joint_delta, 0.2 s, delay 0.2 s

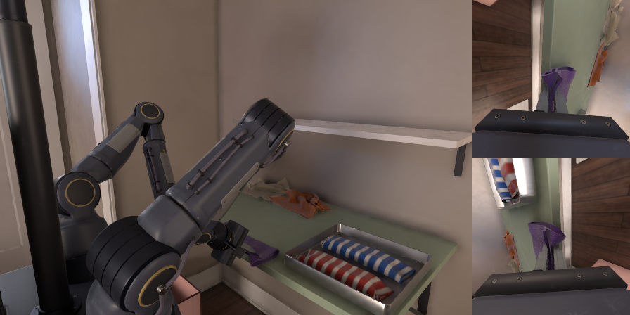R joints -11 58 19 128 -137 67 54, 460 -37 17, 77 1 -64, -64 0 -77, 9. L joints 11 54 25 135 -149 67 46, 460 119 17, 77 0 -64, 64 0 77, 10. Torso joints 460. Base. Camera -93 -622 489, 64 74 -22, 76 -65 -1

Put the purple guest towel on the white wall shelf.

R494493503503513505499495 L499488504506509495498495 B500500500
